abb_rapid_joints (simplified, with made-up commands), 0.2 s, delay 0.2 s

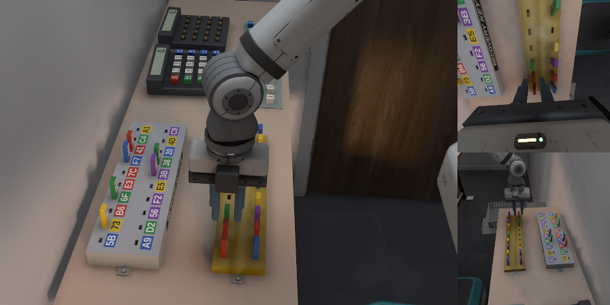R joints -19 31 105 0 44 -75, 556 168 47, 0 0 -100, -100 -6 0, 23. Torso joints 452. Camera 498 773 636, 8 -78 -62, -99 -12 3
MoveAbsJ [-18.7,30.9,104.9,0.0,44.0,-74.6], v10, fine, tool0;
g_MoveTo 22.9;
Set_torso [451.8];

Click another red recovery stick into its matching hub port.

MoveAbsJ [-18.7,33.3,105.7,0.0,40.7,-74.6], v150, fine, tool0;
